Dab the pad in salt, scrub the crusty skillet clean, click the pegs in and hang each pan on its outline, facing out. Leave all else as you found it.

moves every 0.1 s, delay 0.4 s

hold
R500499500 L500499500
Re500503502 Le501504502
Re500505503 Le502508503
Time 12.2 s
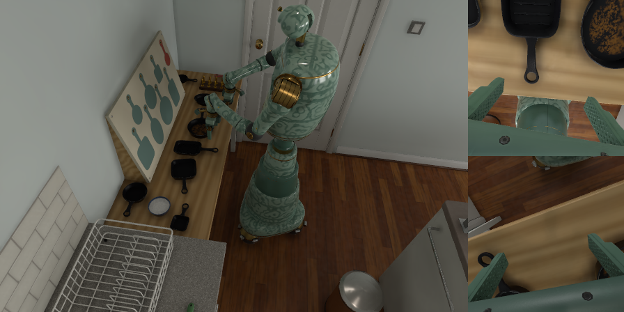C548 R506839659500600499475499403110e569766691 L484829591501600500525500597110e539782545

L501501500
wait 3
L500499499
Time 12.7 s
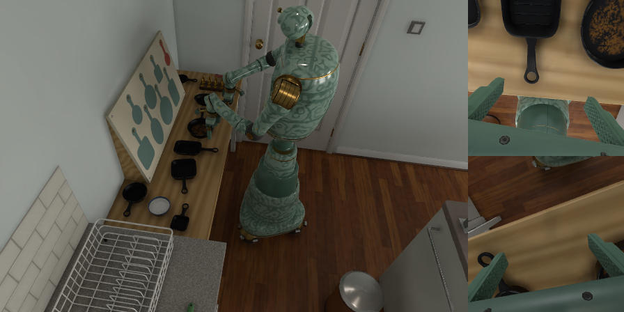C548 R506839659500600499475499403110e569768692 L483829591501600500525500597110e539784546

hold
L500500496
L501500486500501500500
L502499474500502501500
L501497460500502501500
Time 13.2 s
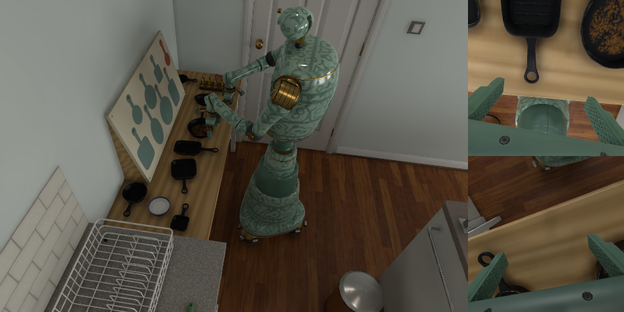C548 R506839659500600499475499403110e569768692 L483829590501600500525500597110e539784546

L501496450500503501500
L501493445500503501500
L501490444500503501500e512507468
L500487445500504501500e510505469
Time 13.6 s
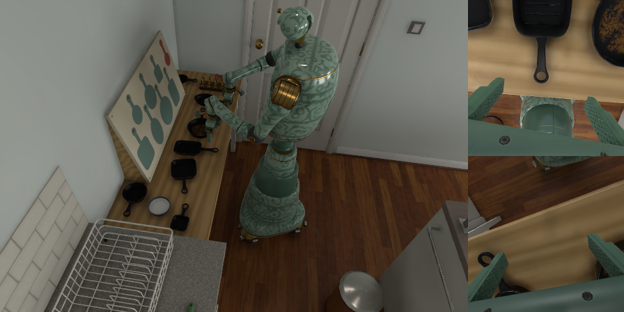C548 R506839659500600499475499403110e569768692 L484829580500600500527500596110e543786539

R500500500 L500484445500504501500e509502473
L500481446500504501500e508500477
L500479447500503501500e505499478
L499477448500503501500e500496466
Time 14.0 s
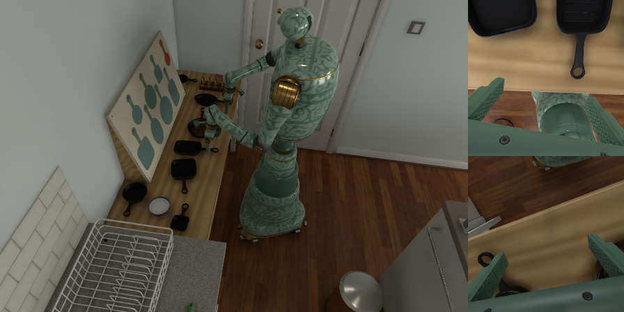C548 R506839659500600499475499403110e569768692 L484825557498600501532500595110e548789526

L499475449500503501500e494487443
L500473451500503501500e491476425
L502471451500503501500e493466421
L503469453501503501500e496458425
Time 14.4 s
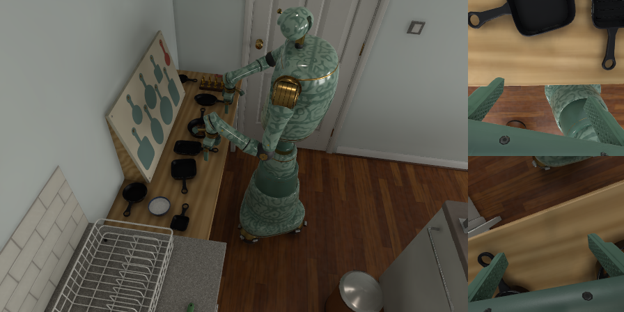C548 R506839659500600499475499403110e569768692 L484816535496600502537500593110e550788514

L503467455501503500500e500453434
L503466455501503500500e505456449
L503465456500503501500e509465464
L505464457500502501500e512467470
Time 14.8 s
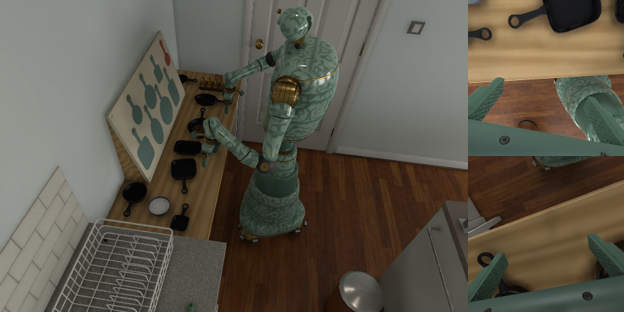C548 R506839659500600499475499403110e569768692 L484803514493600503541500591110e548775483

L507464458500502500500e513465471
L507465460500502500500e513468476
L506469465e511477484
L505477474500501500500e508485491
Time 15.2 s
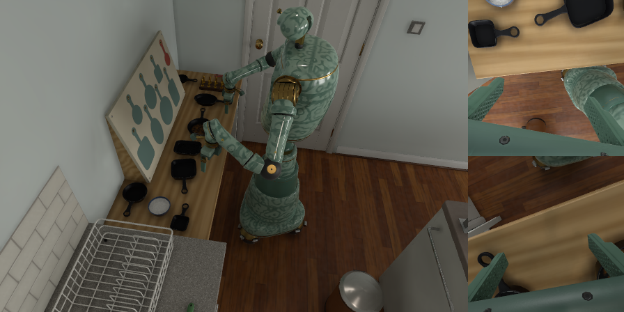C548 R506839659500600499475499403110e569768692 L486788496492600504545500589110e552759465

L504486483
L502494492
hold
hold
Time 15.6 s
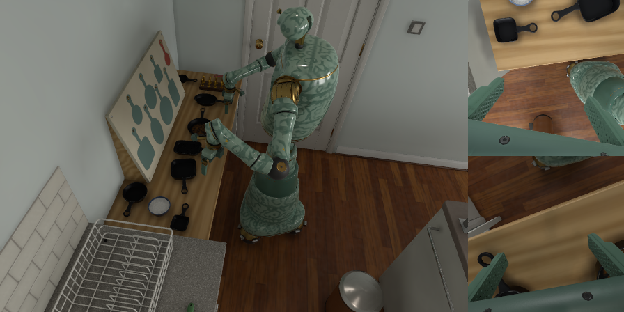C548 R506839659500600499475499403110e569768692 L488775481491599505547500588110e556749458

hold
hold
L501502500e502495496
R500499500 L500504500e504492493
Re500504504 L500506500e503494494
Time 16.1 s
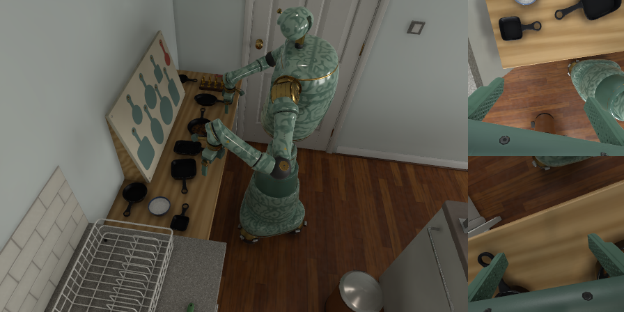C548 R506839659500600499475499403110e569768692 L488774479491600505547500588110e557747457

Re500505504 L500508500e503499496
Re500507505 L501510500e503502496
R501499500e499508506 L500512500e502503496
Re499509506 L500514500e502506497
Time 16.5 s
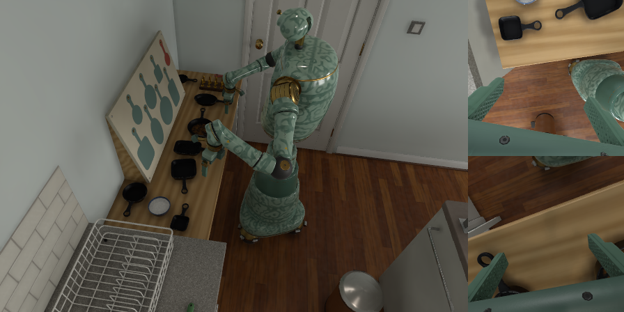C548 R506839659500600499475499403110e569769693 L488775479491600505547500588110e558745455

R500499500e498510506 L500515500e502508498
Re497512507 L501516500e502511498
Re497513508 L500518500e501513498
Re496513508 L500519500e501514499
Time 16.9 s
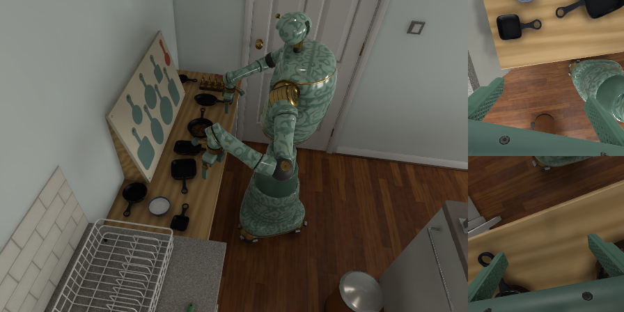C548 R507839659500600499475499403110e568772695 L488781479491600505547500588110e559747453

Re496513508 L500520500e501516499
Re495513508 L501521500e501517500
Re495513508 L501522500e501518500
R500499500e494512508 L500522500e501518500
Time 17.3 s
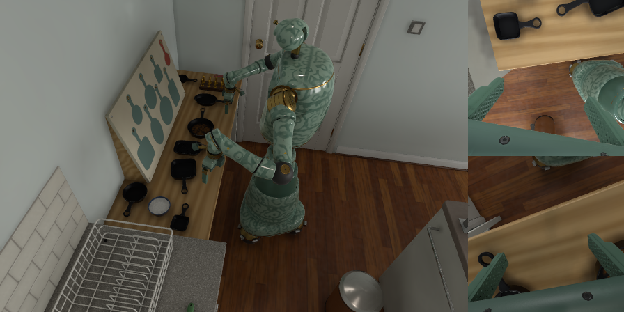C548 R506839659500600499475499403110e567778698 L488788479491600505547500588110e559752453

Re494512508 L500523500e501518500
Re493512508 L500523500e501519500
Re493512508 L501523500e501520501
Re493511508 L500522500e501519501
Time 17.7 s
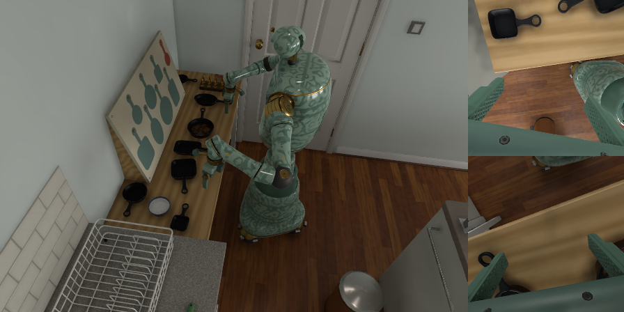C548 R506839659500600499475499403110e565783702 L488798479491600505547500588110e560760453

Re492510508 L500522500e501518501
R500500499e492510508 L500521500e501518501
Re492510508 L501521500e501519501
Re492510508 L501520500e501518501
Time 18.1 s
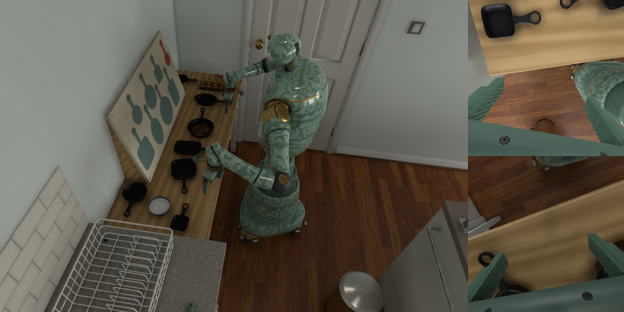C548 R506839659500600499475499403110e562788705 L488808479491600505547500588110e560768453

Re492510508 L500519500e500518501
Re492509508 L500518500e500517501
R500500500e491508507 L500517500e500516501
Re491508507 L501516500e500516501
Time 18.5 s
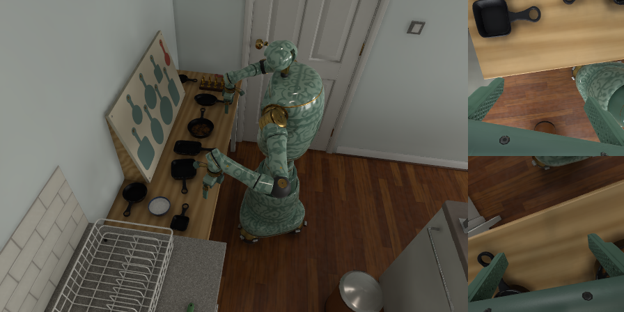C548 R506839659500600499475499403110e559792708 L488817479491600505547500588110e561776453

Re492507507 L501514500e500514501
R500500500e493506505 L501512500e501510501
R500501500e495504504 L500510500e501507501
Re496503503 L500508500e500506500
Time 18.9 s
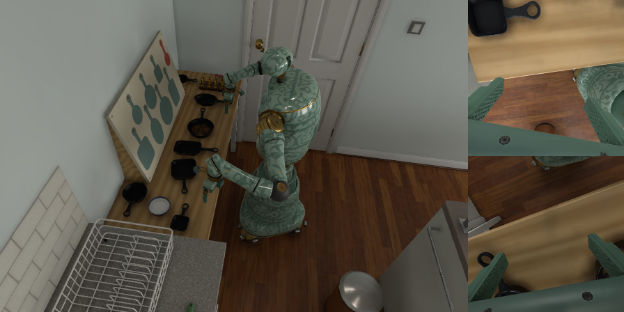C548 R506839659500600499475500403110e555796711 L488824479491600505547500588110e561783454

L501507500
Re498503502 L501505500e501502500
L501503500e500500500
L500501500e499500500
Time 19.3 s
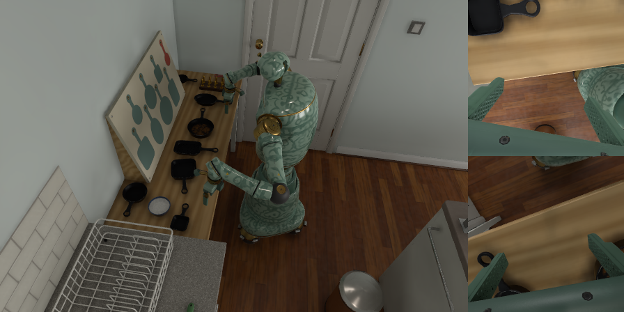C548 R506839659501600499475500403110e553798713 L488829479491600505547500588110e561786454

Le499499500
hold
hold
R502499509500503500500 L505508501e505509503
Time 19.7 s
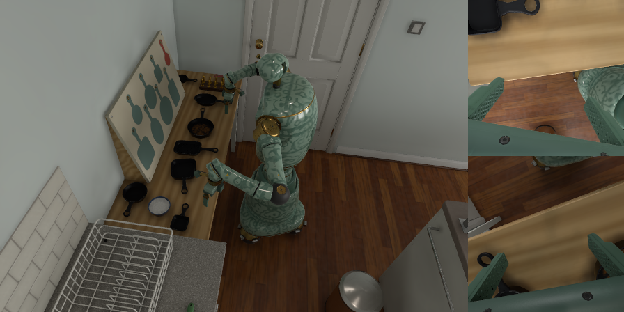C548 R506839659501600499475500403110e552798713 L488830479491600505547500588110e561787454

R503498521500506500477 L510518501e512517506
R505496534500509501500 L517529502500500499500e517523510
R506495544500512501461 L521537503499500498500
R508493550500514500500 L524543503
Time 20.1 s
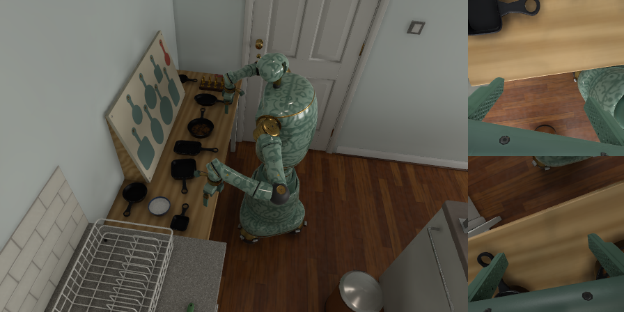C548 R506839660501600500474500404110e553798714 L489832479491600505547500588110e562788454

R508492553500514500500 L525545502499500498500
R508493553500514500500 L526546502e527526522
R507494553501514500500 L525545503499500498500e527528525
R507496553501514500500 L525545503
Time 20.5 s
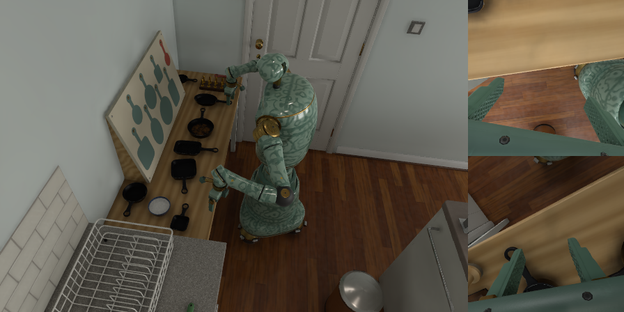C548 R509837677500600499458499409060e567792720 L497847480493600504547500588110e571798460

R508498553501515500500 L525545503499500498500
R507502551500514500500 L525543502
R507505547500512500500 L522539502499500499500
R505505536501510500500 L517530502499500499500
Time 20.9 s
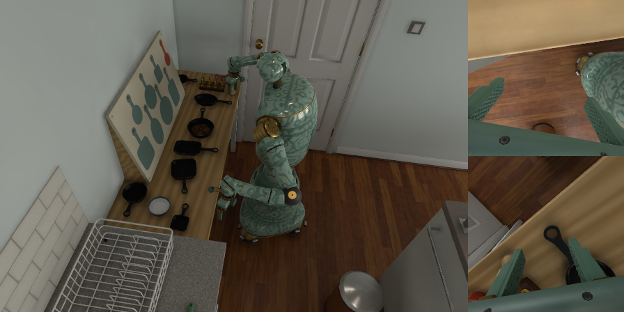C548 R512834700500600499440499420060e580783724 L508866481496600503547500588110e582809470

R503503524501507500500 L511521501e507509514
R502502511 L506510500e504505508
R501501503 L502503500e501502503
Le499501501
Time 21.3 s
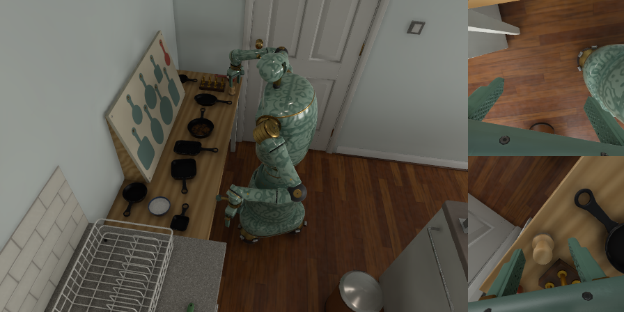C548 R514836719500600499427499432060e587778724 L517883482498600501547500588110e590815479

hold
hold
hold
R495506501
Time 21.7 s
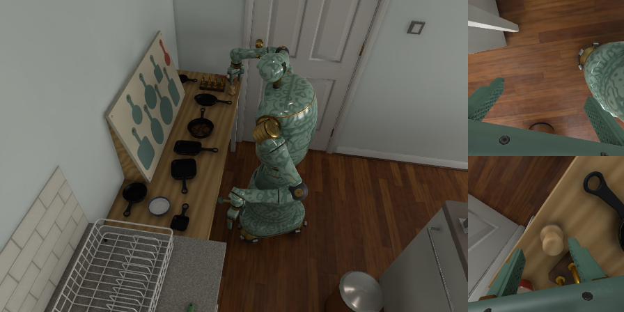C548 R515837722500600500425500434060e587777724 L519886482498600501547500588110e591817482

R491514503
R490522504
R491526504
R495529503
R498529501
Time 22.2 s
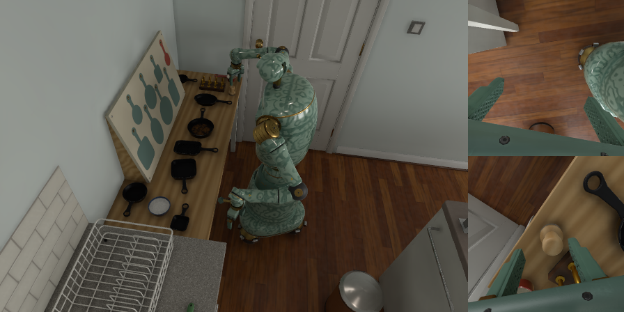C548 R513838723500600500425500434060e585780724 L519886482498600501547500588110e591817482

R500524500
R501518500
R500510500
hold
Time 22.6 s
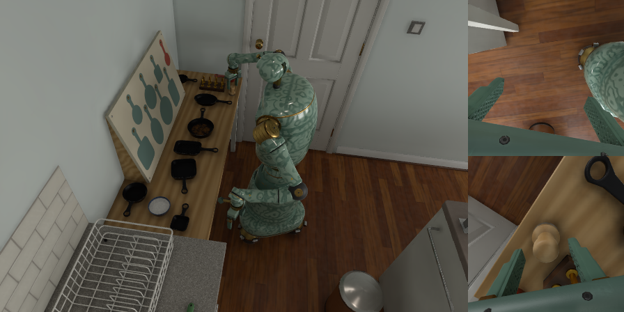C548 R511850724500600500425500434060e582786723 L519886482498600501547500588110e591817482

R500499500
R501499500500500500460
R501499500500500500460
R500499500500500500460
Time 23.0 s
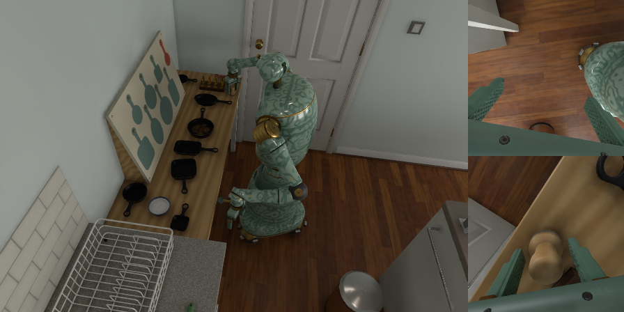C548 R510857724500600500425500434060e582788723 L519886482498600501547500588110e591817482

R500499500500500500490
R500498500500500500490
R500490500500500500490
R499480498
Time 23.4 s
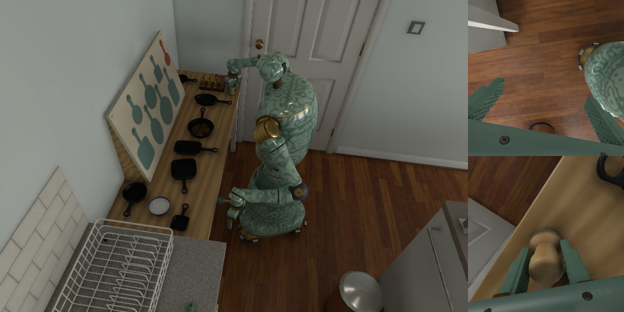C548 R511856724500600500425500434034e582788723 L519886482498600501547500588110e591817482

R495471491
R489468482
R481475471
R475484461
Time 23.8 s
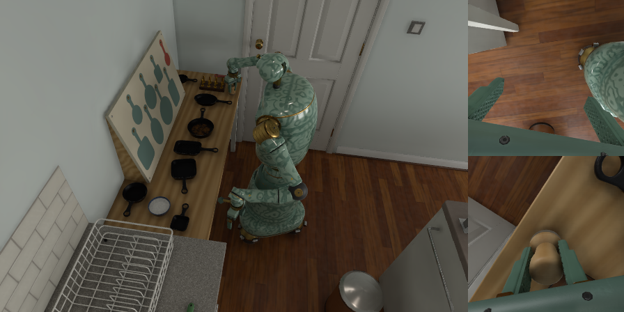C548 R510852724500600500425500434034e582786723 L519886482498600501547500588110e591817482

R471489456
R470491455
R471493455
R471495455
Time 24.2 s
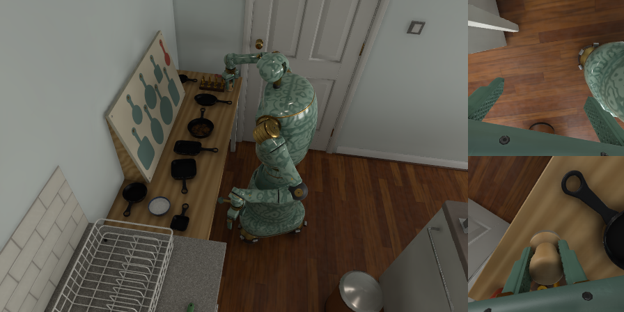C548 R503842713500600500425500434034e575788723 L519886482498600501547500588110e591817482

R470496455
R470496456500501501500e459509480
R470497455
R470498455
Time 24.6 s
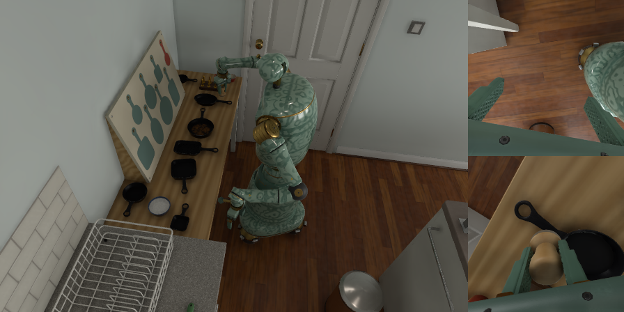C548 R491839694500600500425500434034e558793718 L519886482498600501547500588110e591817482

R470499455
R471499455
R471499455e465503467
R470498455e466503463
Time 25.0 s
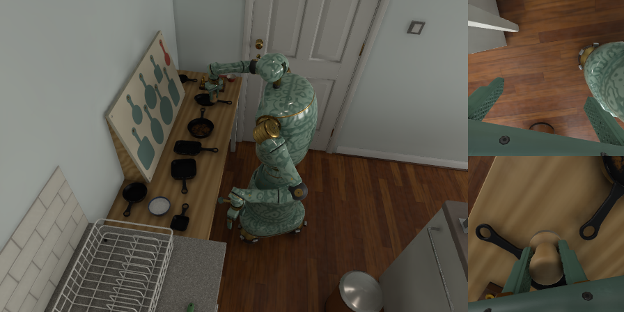C548 R478838675500600500424500435034e540795709 L519886482498600501547500588110e591817482

R470498455
R471498456
R473498458
R476497461
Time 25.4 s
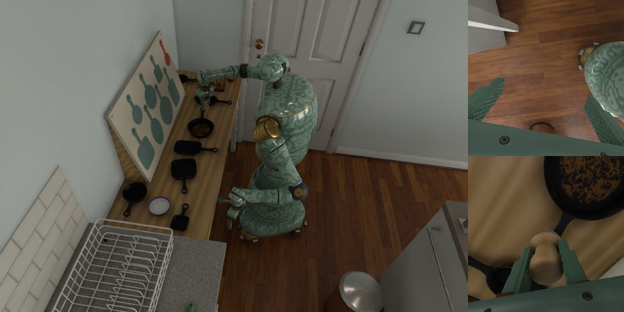C548 R465838656500600500424501435034e525795694 L519886482498600501547500588110e591817482

R482497470
R487498480
R494500490
hold
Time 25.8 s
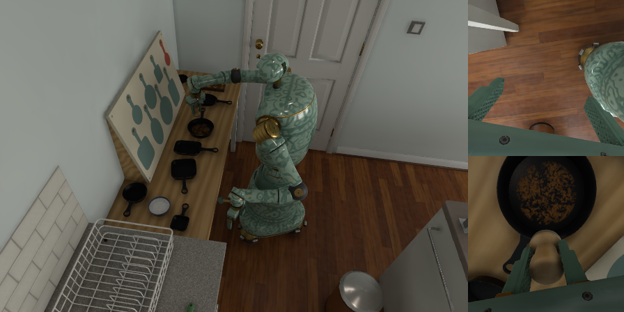C548 R453837638500600501424501435034e513793677 L519886482498600501547500588110e591817482

R500499500
hold
B500500501
B502504507
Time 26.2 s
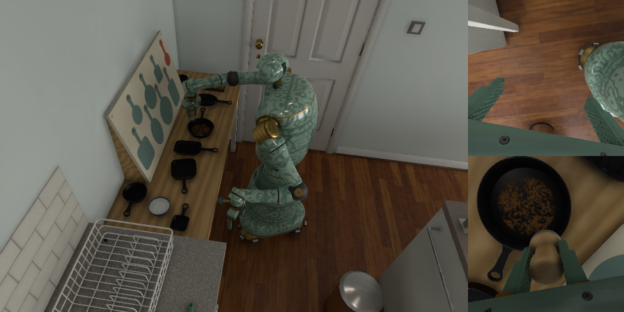C548 R450836632500600500424500435034e510792671 L519886482498600501547500588110e591817482

B506511518
B511520532
B515528544
B518535555
B521540564
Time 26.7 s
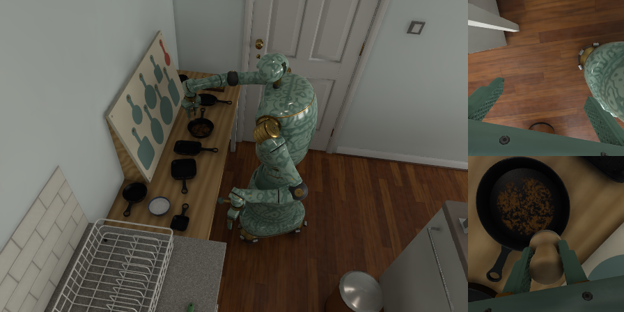C548 R449836630499600500425500434034e506792668 L519885480498600501546500589110e592817480

B522545571
B523548576
B524549578
B524548577
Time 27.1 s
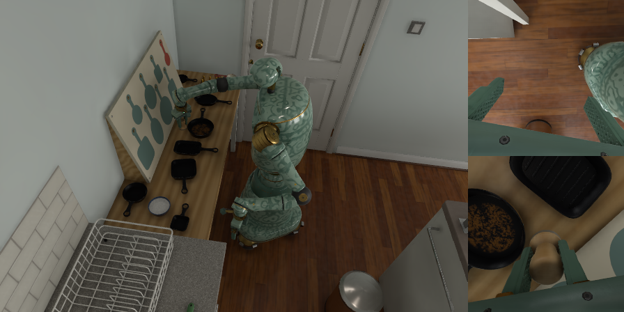C548 R434836599500600500435500424034e484792643 L525886461498600501533500594110e597817471

B523547574
B522544569
B520539561
B516532551
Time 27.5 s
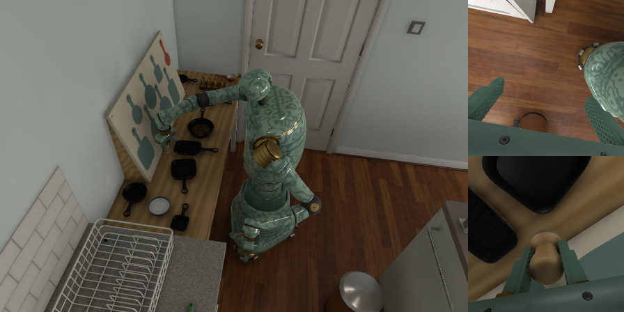C548 R420836547500600500454500411034e459792600 L539886433498600500511500599110e608817458

B513525541
B509517529
B505509515
hold
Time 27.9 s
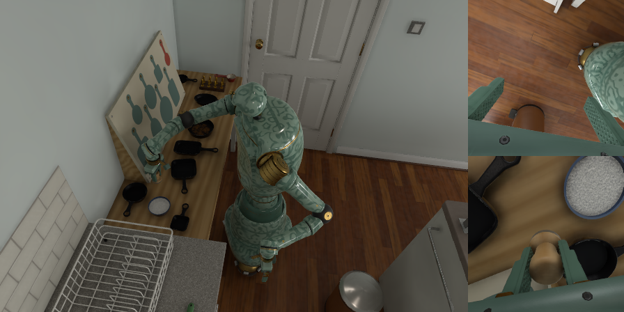C548 R418836500500600500472500404034e446792562 L557886411498600500492500600110e619817450

hold
hold
hold
hold
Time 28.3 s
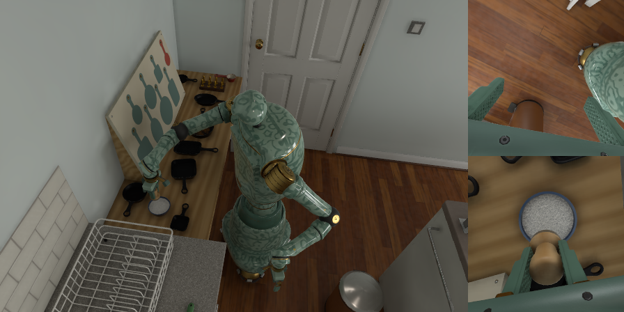C548 R419836482500600500479500402034e444792550 L565886404498600500485500599110e622817448

hold
R501501500
R503507499
R505514497500499500500
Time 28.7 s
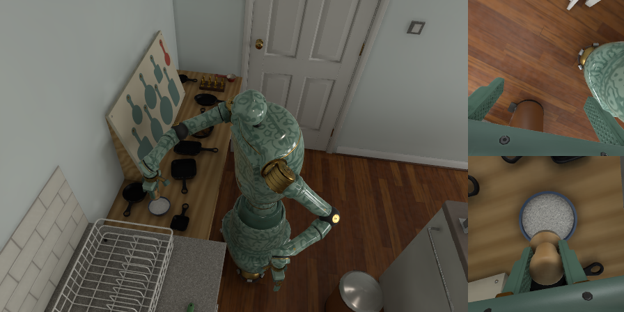C548 R419836483500600500479500402034e444792551 L564886404498600500485500599110e622817448

R507523496500498500500
R508527496500498500500
R506524498
R502518500
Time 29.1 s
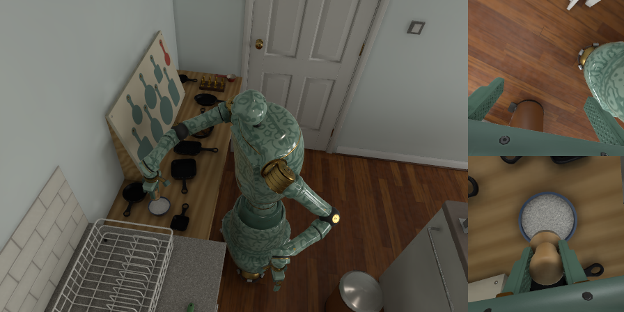C548 R420838483500600500479500402034e445794550 L564886404498600500485500599110e622817448

R500513500
R500509500
hold
hold
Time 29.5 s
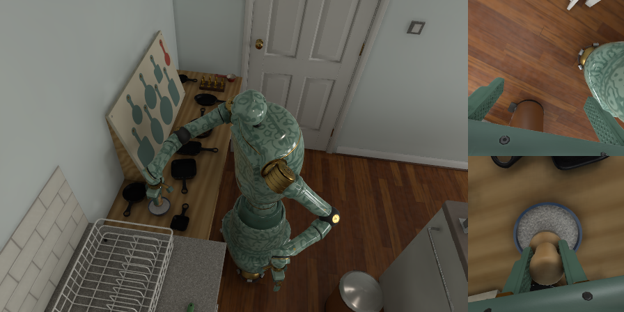C548 R423849481500600500481500402034e447799550 L564886404498600500485500599110e622817448

hold
R501503500
R501504500
R501505500
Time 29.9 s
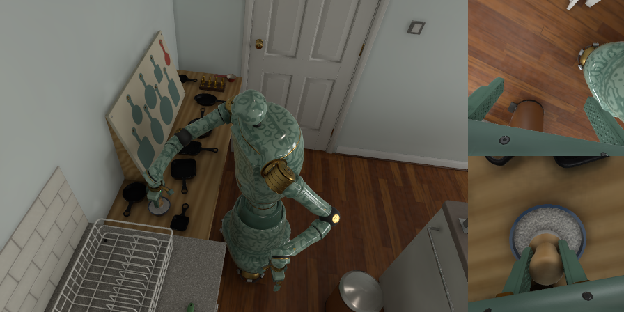C548 R422852481500600500481500402034e447800550 L564886404498600500485500599110e622817448

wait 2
R501495500
R501483502
R503468508500498500500
R507462517500497500500
R513468531500494500500
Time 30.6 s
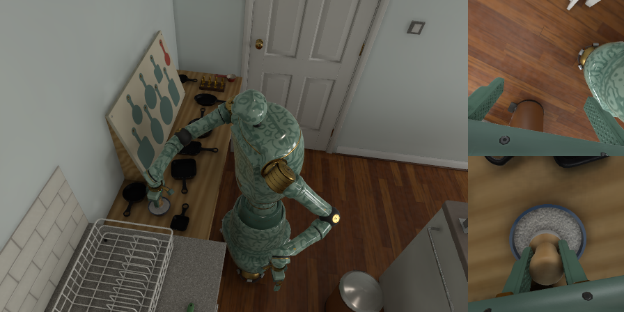C548 R423852481500600500481500402034e447800550 L565886404498600500485500599110e622817448

R517479543500492499500
R520489551501491499500
R521495552501491499500e498501552
R521498550501491499500e503504550
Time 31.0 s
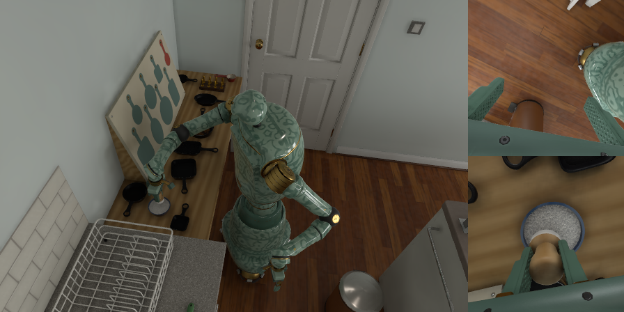C548 R425839486499600499484499401034e443794558 L565886404498600500485500599110e622817448

R519499547501491499500
R515499537501493499500
R511499525501495499500
R506500512
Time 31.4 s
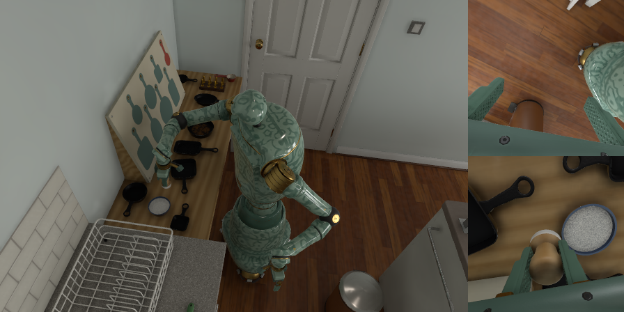C548 R433835507499600499497499400034e442795581 L564886404498600500485500599110e622817448

R502500504
hold
hold
hold
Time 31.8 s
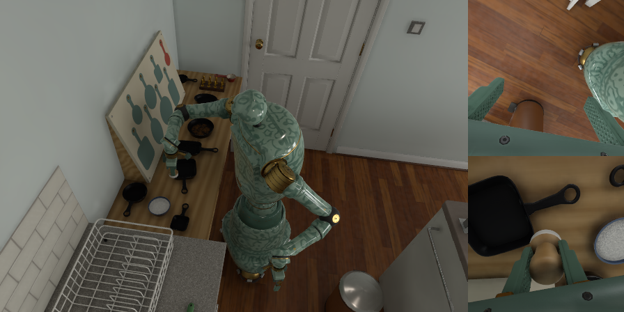C548 R438835520500600500506500400034e443794592 L564886404498600500485500599110e622817448

B498497497
B495491493
B491483488
B487477483
